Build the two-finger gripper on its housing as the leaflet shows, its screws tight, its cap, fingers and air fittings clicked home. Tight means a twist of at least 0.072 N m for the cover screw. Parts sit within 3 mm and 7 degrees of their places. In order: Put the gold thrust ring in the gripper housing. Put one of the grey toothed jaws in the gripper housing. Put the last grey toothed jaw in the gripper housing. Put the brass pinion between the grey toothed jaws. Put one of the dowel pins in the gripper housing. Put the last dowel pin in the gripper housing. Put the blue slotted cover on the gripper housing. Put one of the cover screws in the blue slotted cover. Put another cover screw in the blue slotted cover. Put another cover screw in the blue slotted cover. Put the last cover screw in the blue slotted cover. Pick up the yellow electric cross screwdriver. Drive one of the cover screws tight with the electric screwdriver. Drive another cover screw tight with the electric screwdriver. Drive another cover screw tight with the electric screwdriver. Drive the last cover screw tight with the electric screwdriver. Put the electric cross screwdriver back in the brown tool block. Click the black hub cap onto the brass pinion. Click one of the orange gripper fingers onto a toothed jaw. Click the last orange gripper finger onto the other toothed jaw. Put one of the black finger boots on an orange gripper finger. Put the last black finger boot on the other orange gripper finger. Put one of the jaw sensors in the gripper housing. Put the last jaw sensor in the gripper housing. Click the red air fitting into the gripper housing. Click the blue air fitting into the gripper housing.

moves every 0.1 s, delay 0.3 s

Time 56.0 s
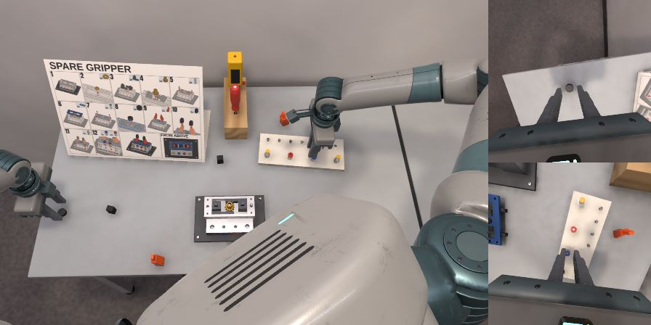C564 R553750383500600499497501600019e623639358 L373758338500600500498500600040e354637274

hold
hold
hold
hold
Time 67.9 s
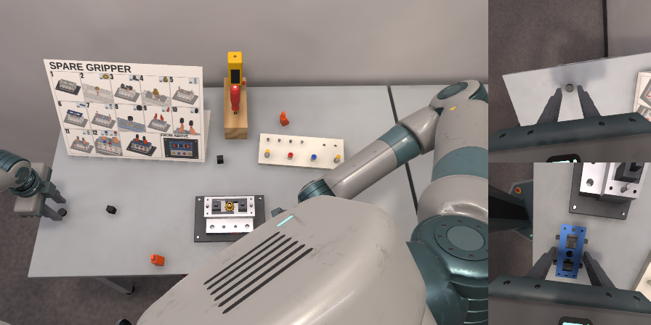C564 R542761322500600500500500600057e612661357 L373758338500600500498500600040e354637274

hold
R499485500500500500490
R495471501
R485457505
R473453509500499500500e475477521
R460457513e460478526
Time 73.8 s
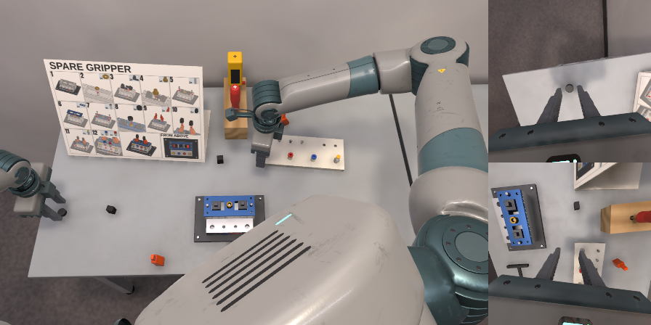C564 R516742375500600499522501598040e594644370 L373758338500600500498500600040e354637274

R522520531501500500487
R517519523
R510515513
R505509506
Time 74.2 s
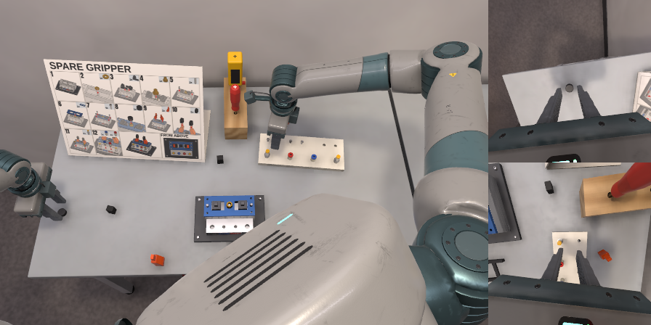C564 R527749391500600499524501597021e600645368 L373758338500600500498500600040e354637274

hold
hold
hold
R501505499
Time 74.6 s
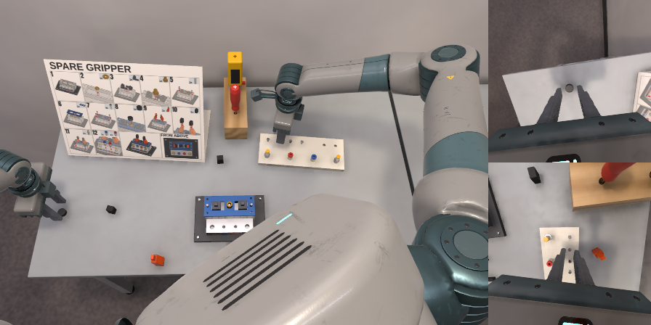C564 R530754396500600500523500597021e600647367 L373758338500600500498500600040e354637274

R501510499
R501513499
R500510499
R500506499
hold
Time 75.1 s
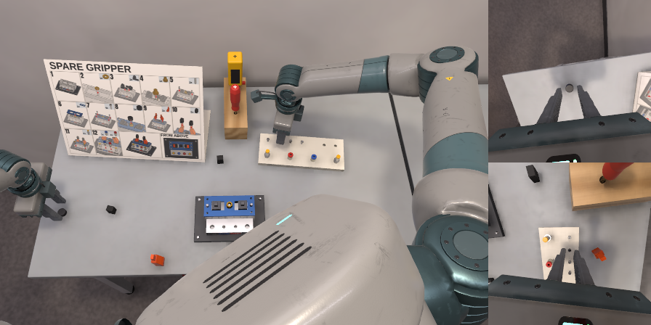C564 R530755396500600500523500597021e600648367 L373758338500600500498500600040e354637274

hold
hold
R501499499500500501479
hold
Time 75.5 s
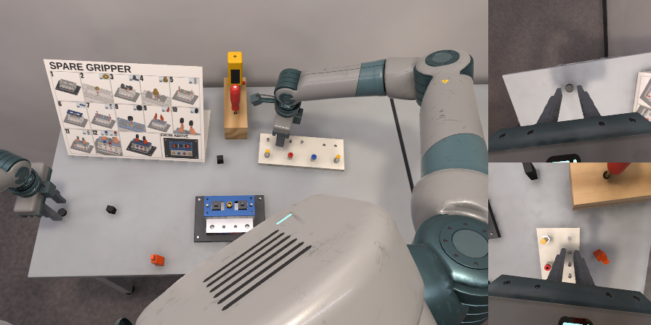C564 R530759396500600500523500597021e599649367 L373758338500600500498500600040e354637274

hold
R500499499500500500500
hold
hold
R501499500
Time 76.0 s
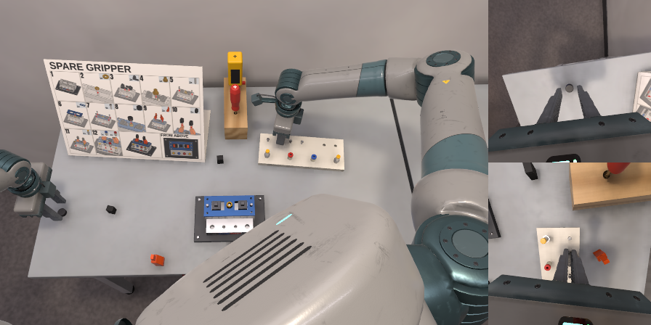C564 R530759396500600500523500597008e599650367 L373758338500600500498500600040e354637274

hold
hold
hold
R501489499
R500479497500501500500
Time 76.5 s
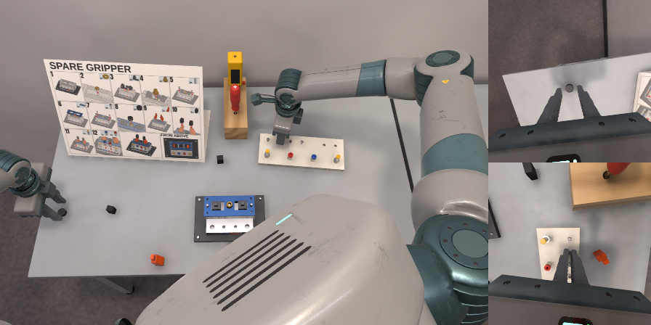C564 R530759396500600500523500597008e599650367 L373758338500600500498500600040e354637274

R496466487500506500500
R492460474500512500500
R486461458500518500500e505485502
R481468446499520500500e500491502
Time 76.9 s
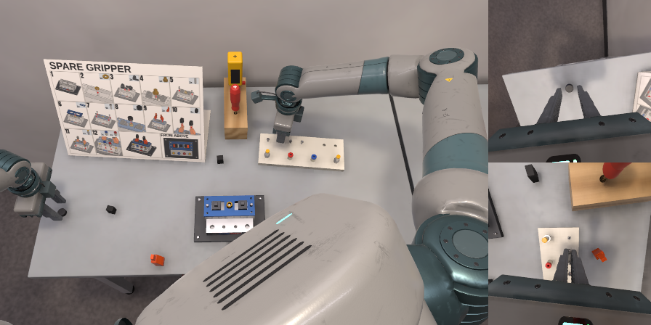C564 R530756396500600500524500597008e600648367 L373758338500600500498500600040e354637274

R478477439499521500500e493498503
R477484435499521500500
R477489434499522500500
R477492433499522500500
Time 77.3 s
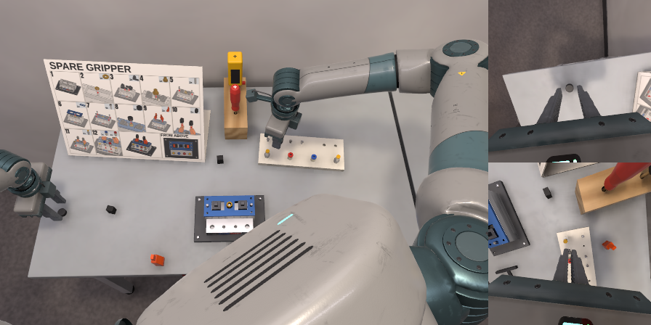C564 R526743384500600501541499591008e603643367 L373758338500600500498500600040e354637274

R477495434499522500500
R478499435499521500500
R479502440499520500500e470526500
R481506447500518501500e470526498
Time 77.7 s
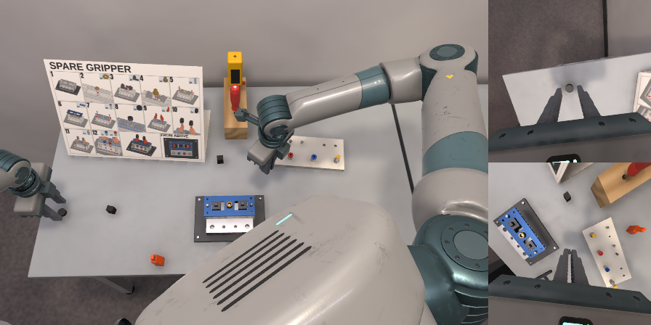C564 R517738359500600501565499576008e599646368 L373758338500600500498500600040e354637274

R486511459500514500500e476525496
R490513471500511500500e484523495
R495511483e490515496
hold
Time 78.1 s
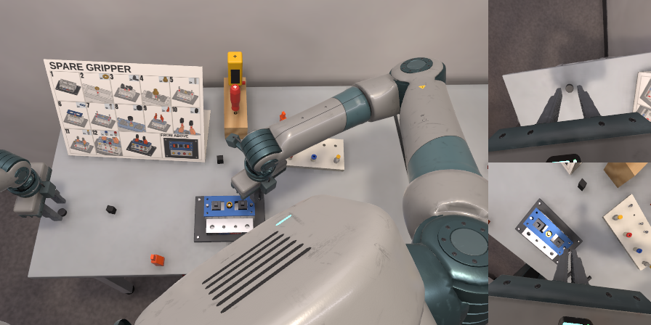C564 R509740339500600501581500559008e589655368 L373758338500600500498500600040e354637274

R501501498500501501500
hold
hold
R501499499500500500500
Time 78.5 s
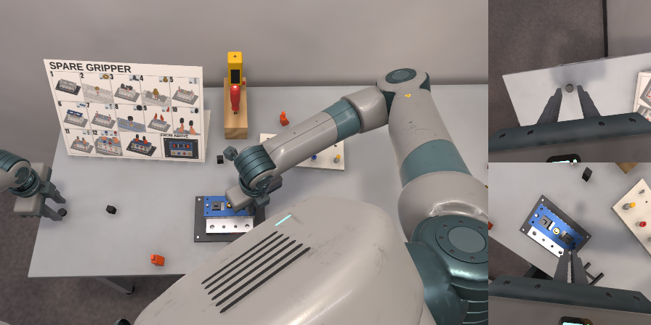C564 R507743334500600501585500552008e584662366 L373758338500600500498500600040e354637274

R502501499500500499500
R502502499501500498500
R502504499501500498500
R501505498
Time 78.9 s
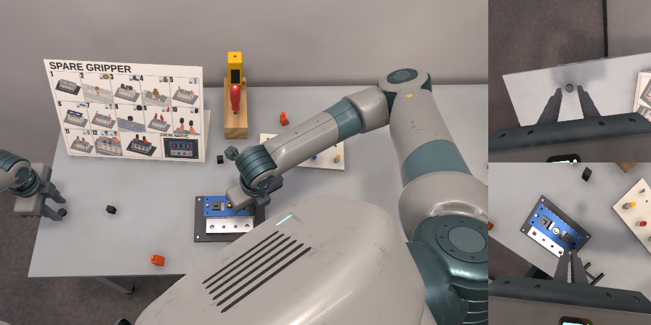C564 R507743334500600500585500552008e585662366 L373758338500600500498500600040e354637274

R501506498
R501507499
R502507499
R501507500
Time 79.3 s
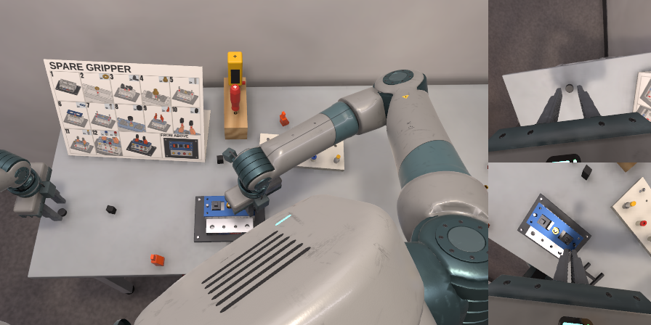C564 R507744333502600501585498552008e583663366 L373758338500600500498500600040e354637274

R501506500
R501506500
hold
R501499499
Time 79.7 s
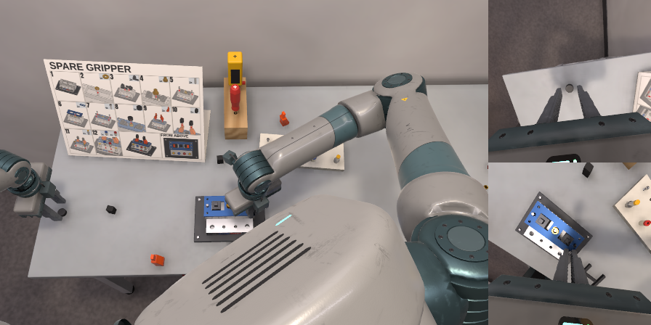C564 R507747333502600501585498552008e583664365 L373758338500600500498500600040e354637274

hold
hold
hold
hold
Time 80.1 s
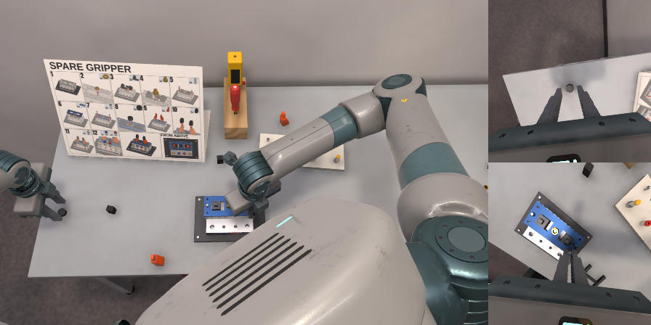C564 R507748333502600501585498552008e583665365 L373758338500600500498500600040e354637274

hold
R501499499500500500510
hold
hold
hold
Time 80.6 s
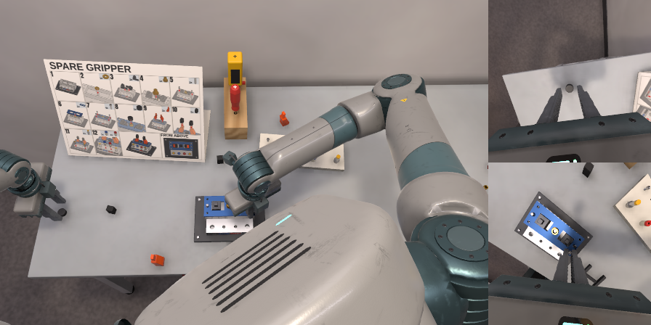C564 R507748333502600501585498552008e583665365 L373758338500600500498500600040e354637274

R502498500
R502493500
R502487503500501500500
R504479515500503500500
R507477531500506501500
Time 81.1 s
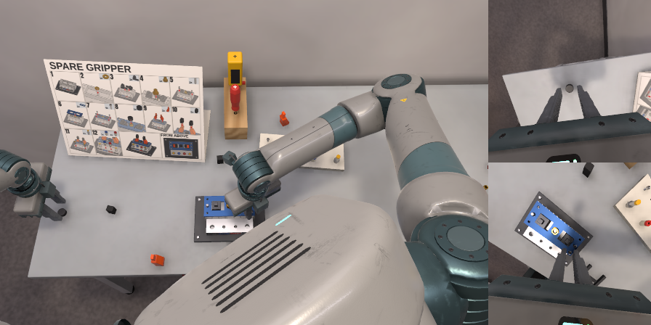C564 R507748333502600501585498552018e583665365 L373758338500600500498500600040e354637274

R511481548500509501500
R514490560499511501500
R515498566499512501500e524480501
R515504568500512501500e520484500
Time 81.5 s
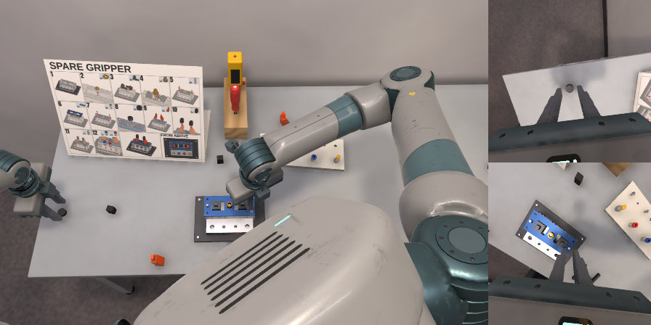C564 R508742338502600501587498549018e586660366 L373758338500600500498500600040e354637274

R514508568500512501500e514489500
R514512567501510501500e509495499
R514514566501507501500e503498500
R514517563e497500501
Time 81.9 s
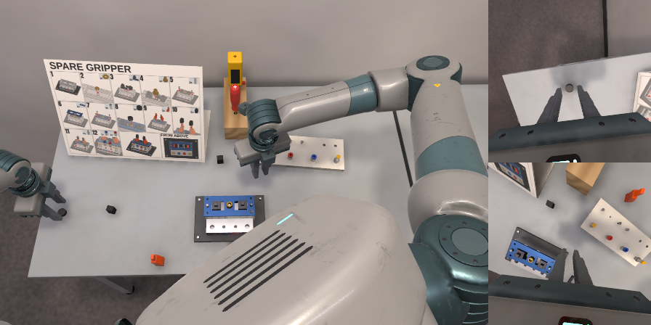C564 R513740360501600500593499537018e595653367 L373758338500600500498500600040e354637274

R513519557
R511521547501500500504
R508521534
R505520522
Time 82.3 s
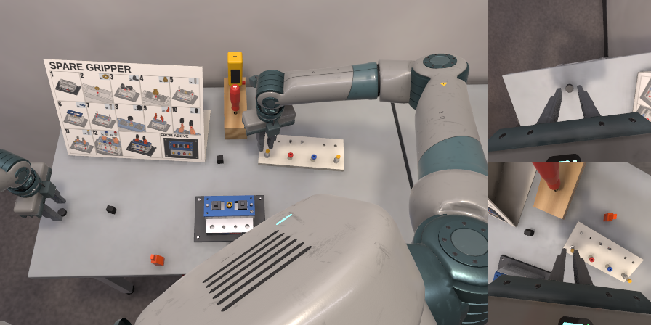C564 R518746385500600499596500528018e597652367 L373758338500600500498500600040e354637274

R503513511
hold
hold
hold
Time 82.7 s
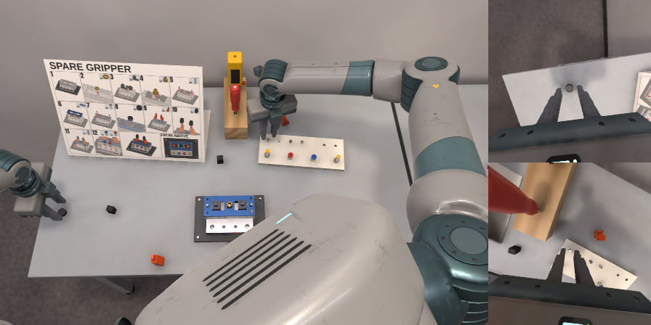C564 R520753398500600499596500528022e594654367 L373758338500600500498500600040e354637274

hold
hold
R501505499
R501510498
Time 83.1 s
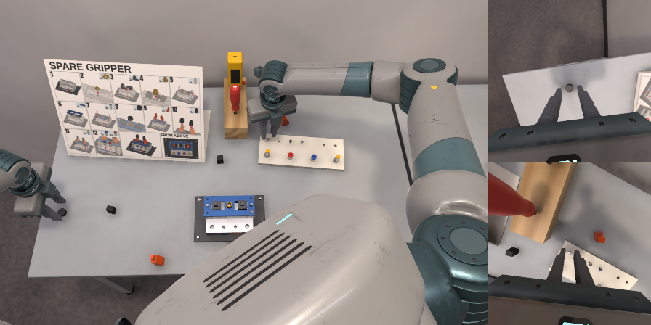C564 R520754398500600500596500528022e593655367 L373758338500600500498500600040e354637274

R501512498
R501510499
R501506499
hold
hold
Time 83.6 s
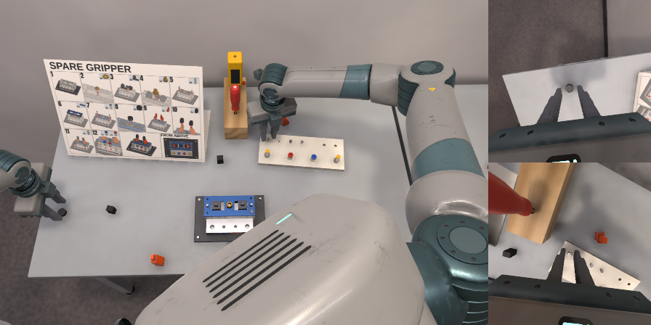C564 R520757398500600500596500528022e593657366 L373758338500600500498500600040e354637274

hold
R500499499500500500479
hold
hold
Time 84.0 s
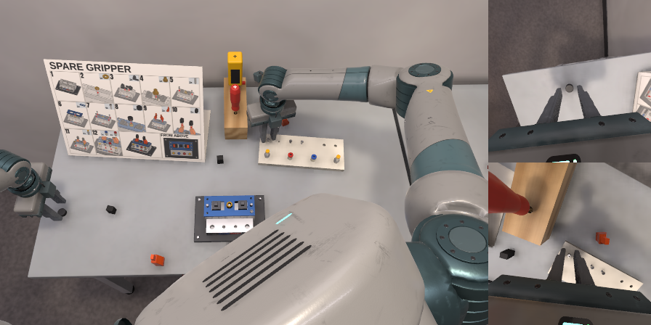C564 R520759398500600500596500528022e592657366 L373758338500600500498500600040e354637274

hold
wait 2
R501490499
R500480497
R491470487
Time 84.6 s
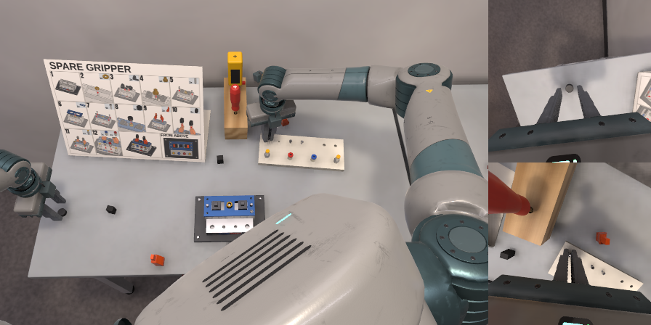C564 R520759398500600500596500528007e592658366 L373758338500600500498500600040e354637274

R480468474e493487507
R468471461
R462477452
R458483448
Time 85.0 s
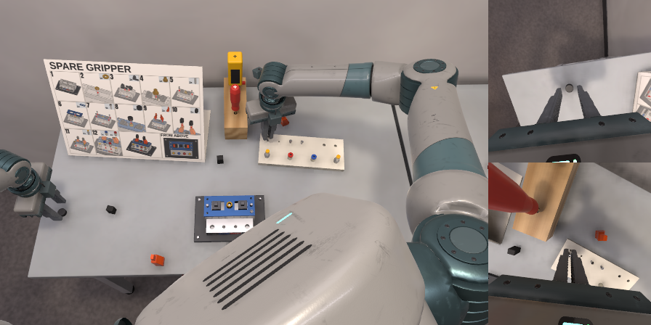C564 R519752396500600500596500528007e594655367 L373758338500600500498500600040e354637274

R458487447
R457489446e464507504
R458491446e460506504
R458492446e457509502
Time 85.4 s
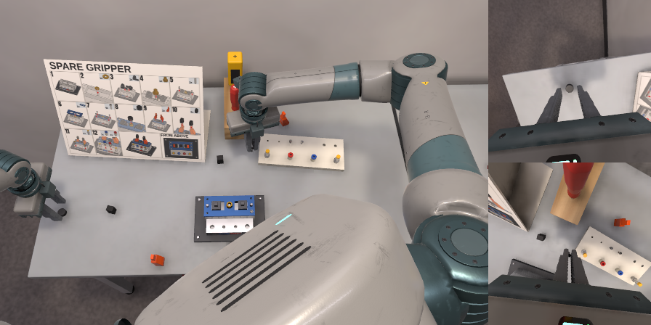C564 R505744380500600501596500528007e588653369 L373758338500600500498500600040e354637274

R459494447e456512499
R461496451e457513497
R466499457
R473503466
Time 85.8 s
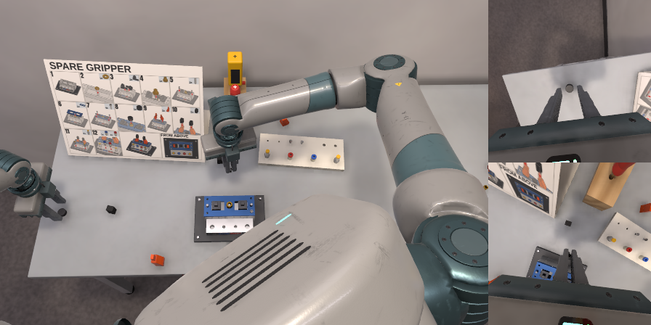C564 R492742364500600501596500528007e575656370 L373758338500600500498500600040e354637274

R480506474
R489505485
R496502492
hold
